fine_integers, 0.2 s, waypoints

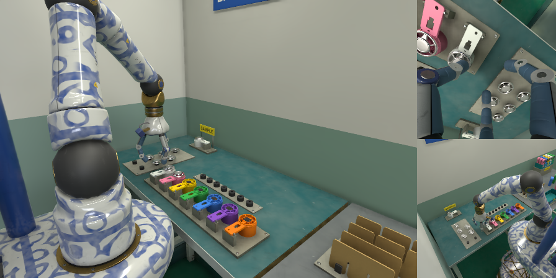R 346 273 71, 0 -1 -100, -1 100 -1, 65, tips 0 -40 146, 35 20 147, -35 20 147. Base. Camera -41 -468 416, 61 73 -32, 77 -64 -1
34594,27303,7107,167,-31373,173,6464,0,-3993,14636,3510,1962,14702,-3536,2040,14727,0,0,0

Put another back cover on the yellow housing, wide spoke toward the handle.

36047,32760,6464,3537,-31187,44,6480,0,-3947,14624,3522,1961,14695,-3512,2007,14638,-8,-1,2
